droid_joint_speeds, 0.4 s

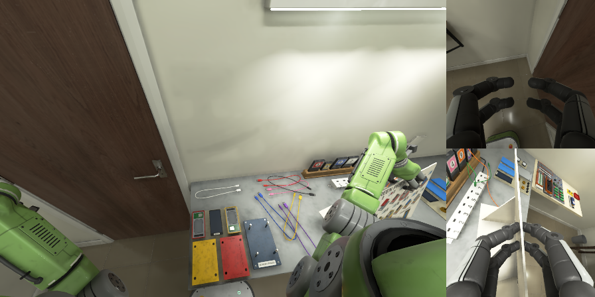R joints 52 6 86 17 -9 -98 133, 323 -753 317, -24 -70 -68, -87 -16 47, 0, tips 19 -6 145, 18 6 146, -18 5 146, -18 -7 146. L joints 45 -19 74 84 115 128 -116, 357 590 329, 16 62 -76, 97 -25 0, 20, tips 18 18 131, 18 -18 130, -18 -18 130, -18 18 130. Torso joints 805. Base. Camera 114 -13 806, 71 -11 -69, -15 -99 0

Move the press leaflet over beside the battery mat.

[0.20, -0.69, 0.41, 0.43, 0.27, 0.31, -0.79, 1.00, 0.000, 0.000, 0.000, 0.000, 0.000, 0.000, 0.000, 0.000, 0.000, 0.000, 0.000, 0.000, 0.00, 0.01, 0.00, 0.00, 0.00, 0.00, 0.00, 0.84, 0.000, 0.000, 0.000, 0.000, 0.000, 0.000, 0.000, 0.000, 0.000, 0.000, 0.000, 0.000, 0.000, 0.000, 0.000, 0.000]
